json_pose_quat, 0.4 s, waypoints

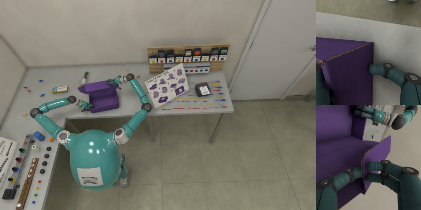R 582 -100 238, 7 91 -41, -37 41 84, 1, tips 0 -12 132, 12 6 129, -12 6 129. L 456 108 12, 8 -47 -88, -11 87 -48, 10, tips 0 10 124, 12 -20 128, -12 -14 132. Base. Camera -598 -571 1646, 55 2 -83, -2 -100 -4
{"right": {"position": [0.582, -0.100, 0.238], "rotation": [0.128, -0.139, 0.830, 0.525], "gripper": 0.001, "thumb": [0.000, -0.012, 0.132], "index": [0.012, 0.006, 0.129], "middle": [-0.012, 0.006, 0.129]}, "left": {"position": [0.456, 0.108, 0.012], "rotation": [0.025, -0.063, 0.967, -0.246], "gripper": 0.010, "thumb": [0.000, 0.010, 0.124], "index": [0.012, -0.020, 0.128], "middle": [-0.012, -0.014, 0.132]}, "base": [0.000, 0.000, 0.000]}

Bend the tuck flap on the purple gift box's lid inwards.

{"right": {"position": [0.583, -0.099, 0.237], "rotation": [0.127, -0.137, 0.829, 0.528], "gripper": 0.000, "thumb": [0.000, 0.006, 0.115], "index": [0.012, -0.006, 0.123], "middle": [-0.012, -0.005, 0.125]}, "left": {"position": [0.456, 0.107, 0.001], "rotation": [0.018, -0.064, 0.966, -0.250], "gripper": 0.000, "thumb": [0.000, 0.008, 0.125], "middle": [-0.012, -0.003, 0.126]}}
